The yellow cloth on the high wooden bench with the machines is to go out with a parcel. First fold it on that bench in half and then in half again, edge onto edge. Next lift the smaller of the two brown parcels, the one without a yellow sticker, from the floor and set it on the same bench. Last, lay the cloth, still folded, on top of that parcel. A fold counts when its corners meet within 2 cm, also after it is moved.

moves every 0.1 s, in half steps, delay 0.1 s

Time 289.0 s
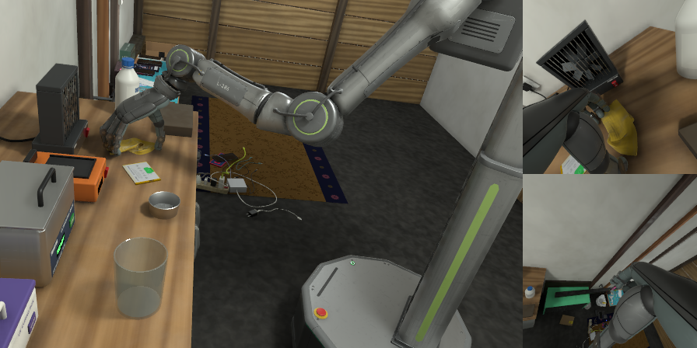C529 R513408618500600500413500550114t518487647i525624648m505625649r485625645l467623622e591419608 L445635503504600501597496525094t518495647i525380646m504386646r485397645l467395630e544585466

L512506504t500508501i500505503m500487501r500489499l500492497
L512506504t500508500m500489501r500491499l500491496
L512506504m501493502
L512506502i501503502m501498502l500497499
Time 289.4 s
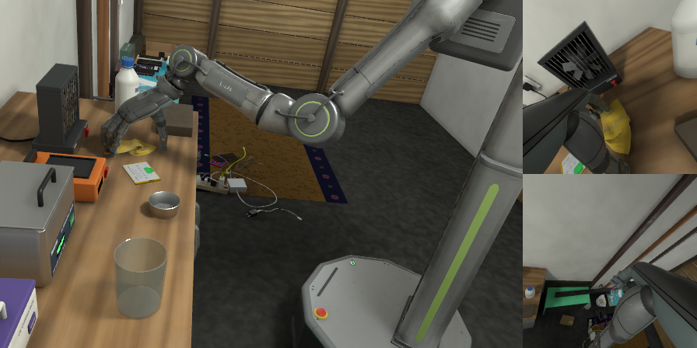C529 R513408618500600500413500550114t518487647i525624648m505625649r485625645l467623622e591419608 L446635503504600501597496525109t517504648i524381648m504373646r485384644l467385626e545586466

L512506504i501503501m501502502l500501501
L512506504i501503501m501505502l500500501
L514508506i500504501m500508502l500499500
L514506506m500511502
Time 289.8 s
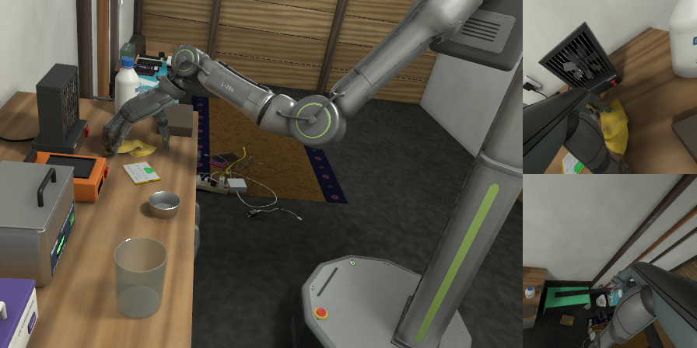C529 R513408618500600500413500550114t518487647i525624648m505625649r485625645l467623622e591419608 L447635504503600501597497525110t517505648i525383649m505371648r485383644l467384626e546587467

L516506504m500513502
L516508504m500513502
L514508504m500511502
L514508504m500510502
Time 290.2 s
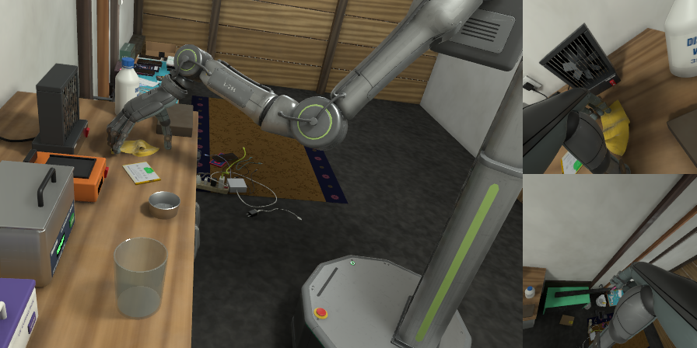C529 R513408618500600500413500550114t518487647i525624648m505625649r485625645l467623622e591419608 L448635505503600501597497525104t517505648i525386650m505380649r485383644l467383625e547587467

L514508504i500499499m501509501
L516508502i500498499m501508501
L516508502
L516508504
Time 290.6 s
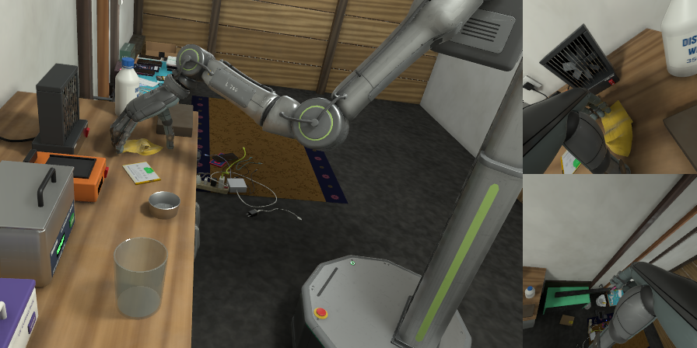C529 R513408618500600500413500550114t518487647i525624648m505625649r485625645l467623622e591419608 L450635505503600501597497525103t517505648i525384649m505385649r485383644l467383625e548588467

L514508504
L514506504m500504501
L514506504
L514508504m500503501
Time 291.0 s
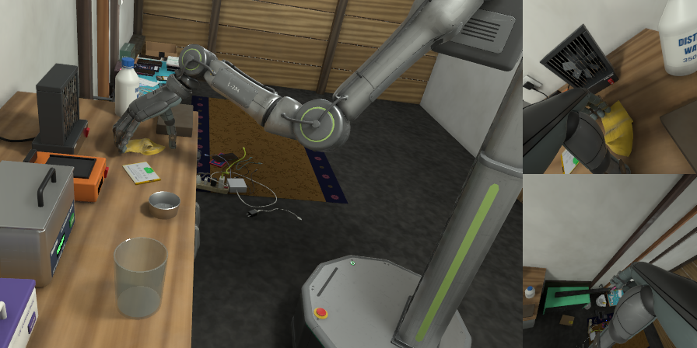C529 R513408618500600500413500550114t518487647i525624648m505625649r485625645l467623622e591419608 L451635506503600501597496525103t517505648i525384649m505386649r485383644l467383625e549588467

L514506504
L514506504m500503501
L512506504m500503501
L510506504m500502500
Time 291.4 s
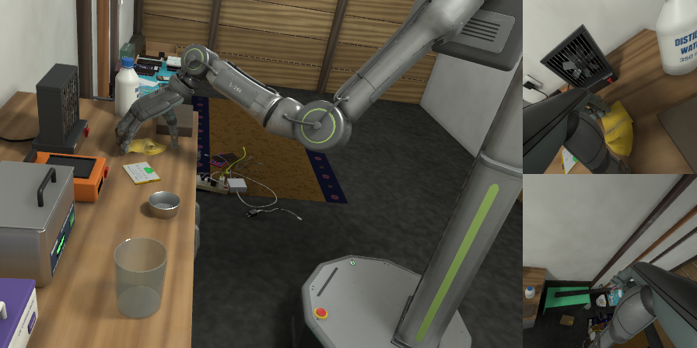C529 R513408618500600500413500550114t518487647i525624648m505625649r485625645l467623622e591419608 L452635507504600501597496525103t517505648i525384649m505385649r485383644l467383625e550589468

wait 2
Lm500502501
hold
Lm500502501
hold
L506498500m500501501
L506486500
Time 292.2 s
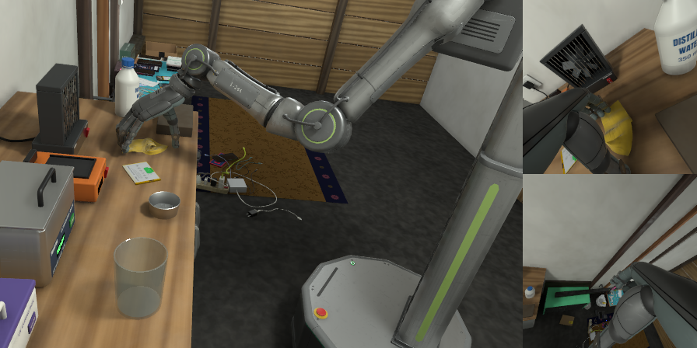C529 R513408618500600500413500550114t518487647i525624648m505625649r485625645l467623622e591419608 L453635507504600501597496525103t517505648i525384649m504384649r485383644l467383625e550589468

L506464500
L504440500
L502440500m500499499
hold
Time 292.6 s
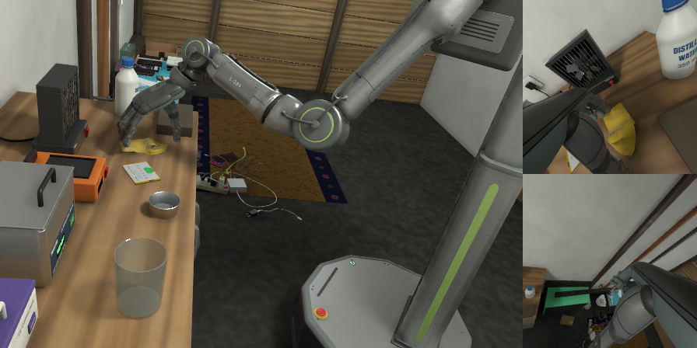C529 R513409618500600500413500550114t518487647i525624648m505625649r485625645l467623622e591419608 L453629507505600501597495525103t517505648i525384649m504385650r485383644l467383625e549588467

L504484500
Lm500499500
hold
hold
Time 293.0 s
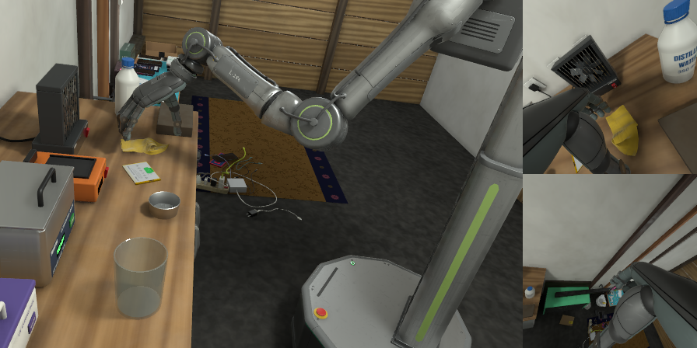C529 R513408618500600500413500550114t518487647i525624648m505625649r485625645l467623622e591419608 L453626507506600502597494525103t517505648i525384649m504384649r485383644l467383625e547587466

L500486490500502502500t500496500i500503500m500503500r500504500l500499499
L501472478498502504500t500493500i500506500m500506500r500507500l500501501
L499460464498504506500t500490500i500509500m500509500r500510500l500504502
L499454460498504506500t500489500i500510500m500510500r500510500l500506503
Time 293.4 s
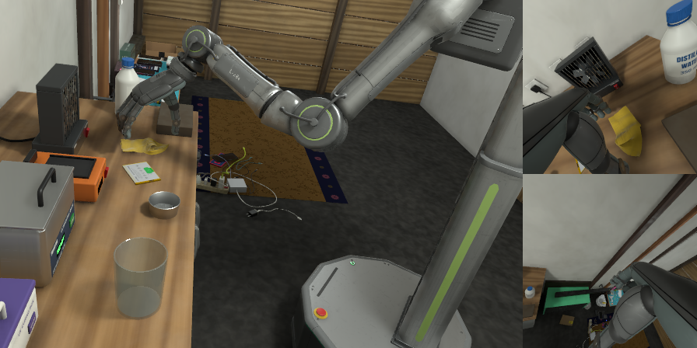C529 R513408618500600500413500550114t518487647i525624648m505625649r485625645l467623622e591419608 L453623505504600501597496524094t518500648i525389649m505388649r485389644l467383625e547587464

L499454462498504506500t500489500i500511500m500511500r500511500
L499462466498504506500t500489500i500511500m500511500r500511500l500506502
L501476478t500489500i500511500m500511500r500511500l500507502
L500486490500502502500t500489500i500510500m500511500r500511500l500509502
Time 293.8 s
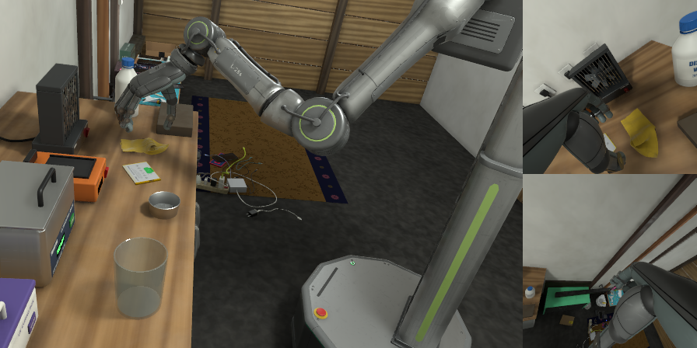C529 R513408618500600500413500550114t518487647i525624648m505625649r485625645l467623622e591419608 L452617498501600500598499522066t518486648i525403649m505402649r485403644l467391629e546584456

Lt500491500i500510500m500511500r500510500l500510501
Lt500492500i500505500m500505500r500505500l500510500
Lt500498500i500505500m500505500r500504500l500510500
Lt500498500l500510500
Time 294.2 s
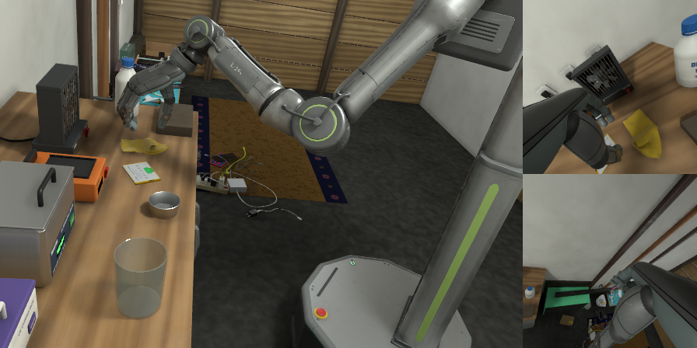C529 R513408618500600500413500550114t518487647i525624648m505625649r485625645l467623622e591419608 L452616498500600500598500521044t518475648i525413649m505413649r485413644l467404630e546584455

Lt501500500i500501500m500501500l500505500
L500502502500498500500t501490498i500505499m500503499r500505500l500505500
L492516510500496500500t500499500i500503500m500503500r500502500l500501500
L484528516500492500500t500497500i500504500m500504500r500503500l500504500
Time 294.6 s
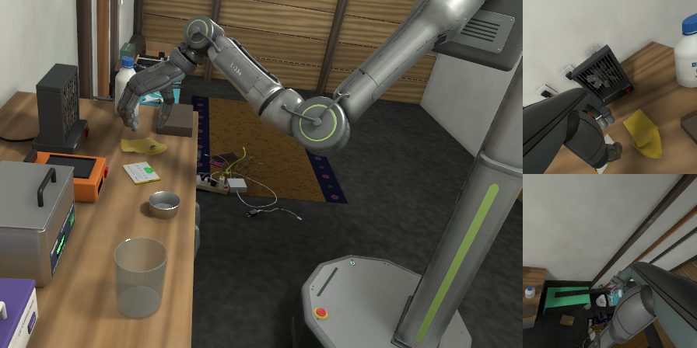C529 R513408618500600500413500550114t518487647i525624648m505625649r485625645l467623622e591419608 L452616498500600500598500522035t518470647i525418649m505416649r485417644l467412630e546584455

L479538521500490500500t500501501i500499500m500500501l500504500
L477544521500490502500t501485497i500507498m500504499l500504500
L477550521500490502500t500501500i500500501m500501500l500501500
L479552519500492502500t499502501i500498501l500501500
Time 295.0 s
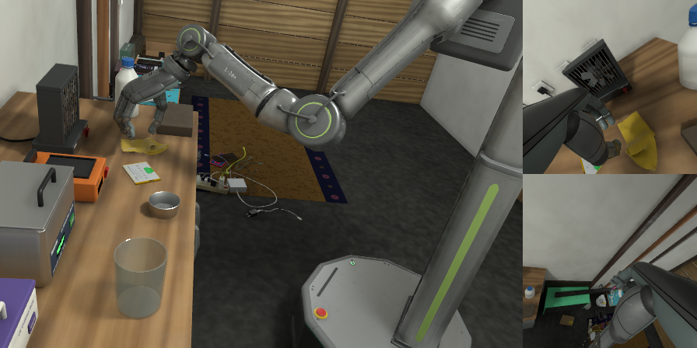C529 R513409618500600500413500550114t518487647i525624648m505625649r485625645l467623622e591419608 L448623501501600500596499527025t519464646i525422648m505420649r485419644l467416630e545585461

L484548516500494502500t499506502i500498501
L490542512500496502500
L494536508500496502500i500501500
L498528506
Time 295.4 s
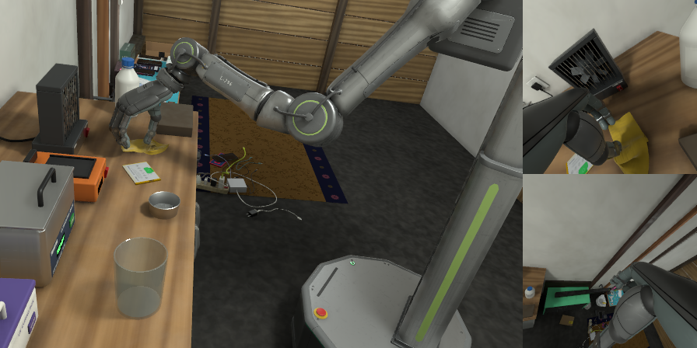C529 R513408618500600500413500550114t518487647i525624648m505625649r485625645l467623622e591419608 L444632503500600500595500530032t518469648i525420649m505420649r485419644l467417630e545586467

L500516504
hold
hold
Lt500499500
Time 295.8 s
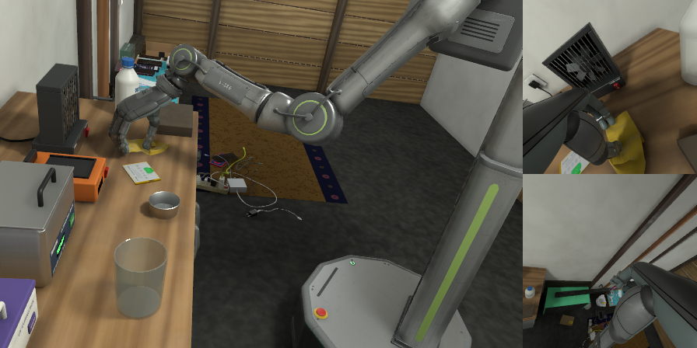C529 R513408618500600500413500550114t518487647i525624648m505625649r485625645l467623622e591419608 L444635504500600500595500531032t518469648i525420649m505420649r485419644l467417630e545586469

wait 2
L504500500
L504502500
L504504500
L502506500
Lt500500499
hold
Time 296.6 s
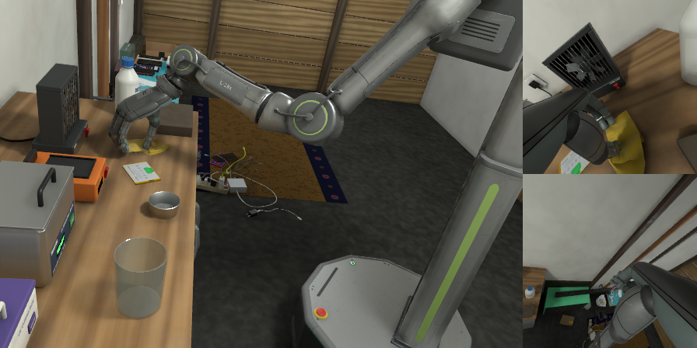C529 R513408618500600500413500550114t518487647i525624648m505625649r485625645l467623622e591419608 L444635504500600500595500531031t518469648i525420649m505420649r485419644l467417630e545586469

hold
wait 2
Lt501498500i500501500m500501500r500502500l500502500
Lt501490498i500506499m500503499r500505500l500506500
Lt502480495i500511497m500505498r500506500
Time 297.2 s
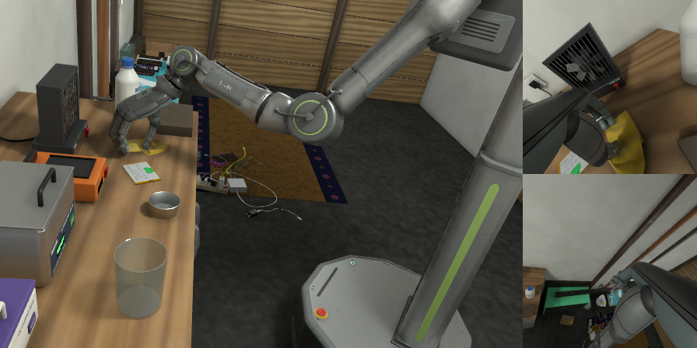C529 R513408618500600500413500550114t518487647i525624648m505625649r485625645l467623622e591419608 L444635504499600500595501531031t518469647i525421649m505420649r485419644l467417630e545586469

Lt502476493i500513496m500507498r500505500l500505500
L506504498i500510497r500504500l500503500
Lt501491497i500506499m500505500r500503500l500503500
L504502500t501493498i499506499m500504500r500503500l500503500
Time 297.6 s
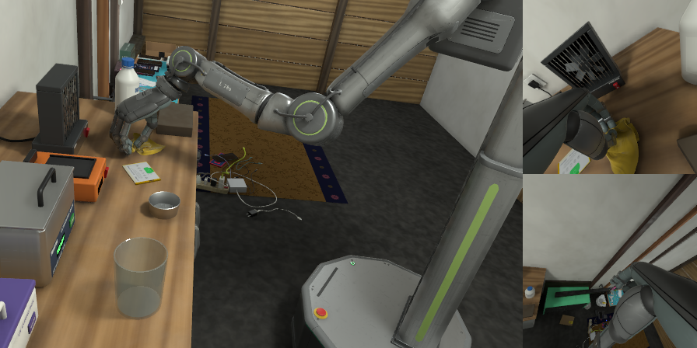C529 R513409618500600500413500550114t518487647i525624648m505625649r485625645l467623622e591419608 L444636504500600500595500531001t520449642i525432646m505427647r485426644l467424630e545586469

L504504500t501492497i499507498m500504499r500503500l500503500
Lt501490497i499508498m500504499r500504500l500504500
Li500509498m500504500
L504504498r500503500l500503500
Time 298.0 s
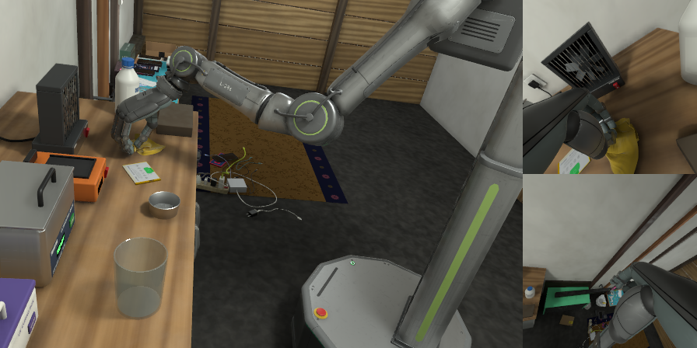C529 R513408618500600500413500550114t518487647i525624648m505625649r485625645l467623622e591419608 L444636504499600500595500531000t519448643i524432647m505431646r485430644l467428630e545586470

Lt501488496i500511497m501504500r500503500l500503500
Lt501487495r500503500l500503500
Lt501486495i499512496m500504499r500503500
Lm500504499l500502500
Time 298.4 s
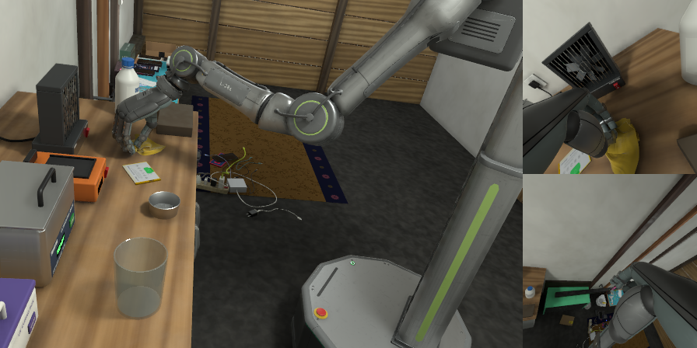C529 R513408618500600500413500550114t518487647i525624648m505625649r485625645l467623622e591419608 L444636504499600500595501531000t520448644i525433648m505434647r485434644l467432630e545586469

Lt501485494i499513496r500502500l500502500
Lm500504499
Li499514495r500502500l500502500
Lt501484493i499514495m500504498
Lt501483493
hold
Li499514495
hold
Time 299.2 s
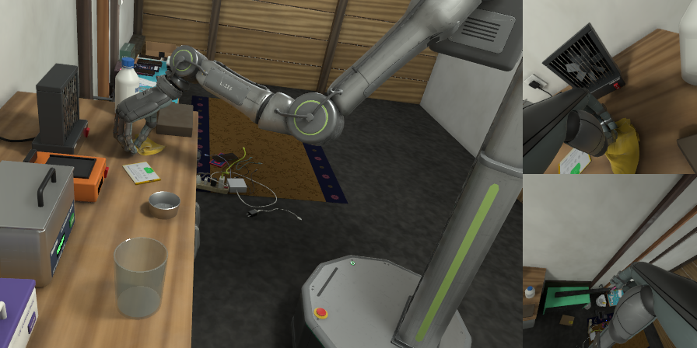C529 R513408618500600500413500550114t518487647i525624648m505625649r485625645l467623622e591419608 L444635504499600500595501531000t519449645i525433649m505437647r485438644l467436630e545586469

Lm500504499r500501500l500501500
hold
L504506498i499515495
hold
Lt502482492
Lt502481492m501504498r500501500l500501500
Li500515494
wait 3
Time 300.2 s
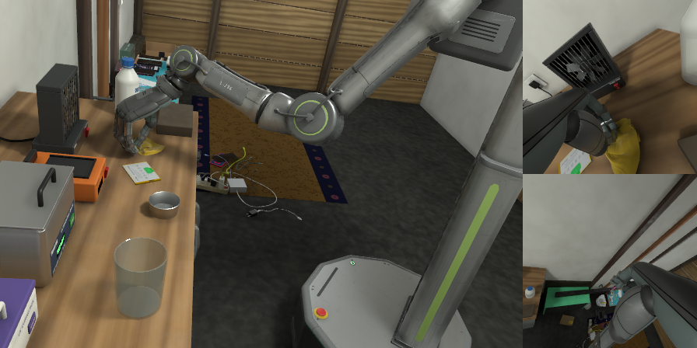C529 R513408618500600500413500550114t518487647i525624648m505625649r485625645l467623622e591419608 L444635504499600500595501531000t520449645i526434649m505437647r485440644l467437630e545586469

hold
L508484502
L512464502
L516442504
L518428507500502500500
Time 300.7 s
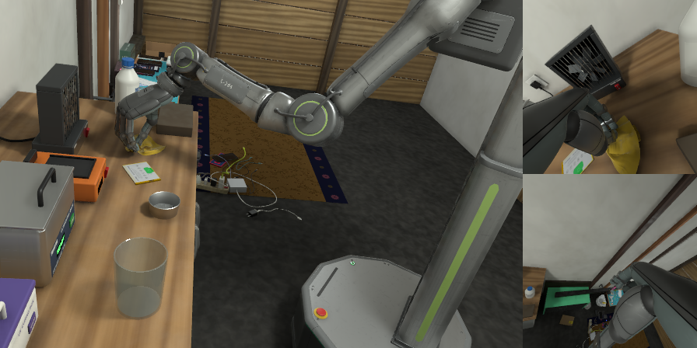C529 R513409618500600500413500550114t518487647i525624648m505625649r485625645l467623622e591419608 L445632504500600500595500531000t520448645i526434649m505438647r485440644l467437630e545586469

L524424509500506500500
L530426511500508498500
L534430513498510498500
L538434515498514498500
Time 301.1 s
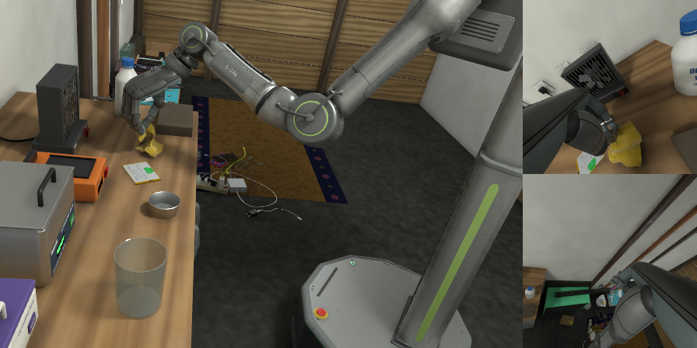C529 R513408618500600500413500550114t518487647i525624648m505625649r485625645l467623622e591419608 L449620505500600500596500529000t520448645i526434649m505438647r485440644l467437630e545586466

L542436517498516498500
L544438517500516498500
L544444517500516498500
L540452513500514498500
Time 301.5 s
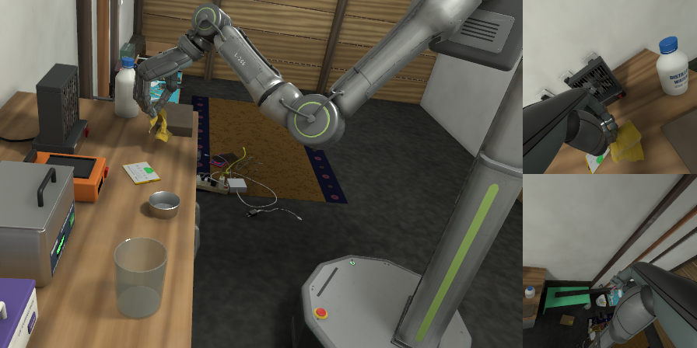C529 R513408618500600500413500550114t518487647i525624648m505625649r485625645l467623622e591419608 L455610508500600499598500520000t520448645i526434649m505438647r485440644l467437630e545585464

L528468511500510498500
L514482504
hold
hold
